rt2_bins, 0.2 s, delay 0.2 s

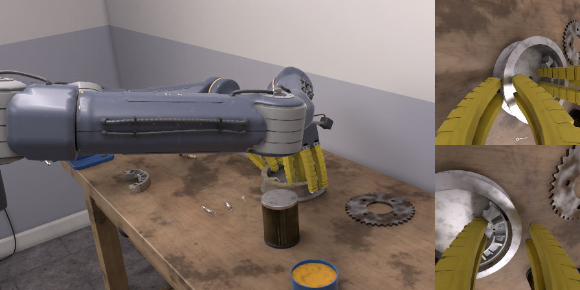R 665 -421 31, -8 -19 -98, -42 -88 21, 63. L 716 -302 36, 14 -55 -82, -35 -80 48, 14. Camera -330 -960 616, 72 58 -38, 59 -80 -10

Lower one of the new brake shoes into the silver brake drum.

0 127 131 136 128 128 128 113 128 128 128 128 128 127 153
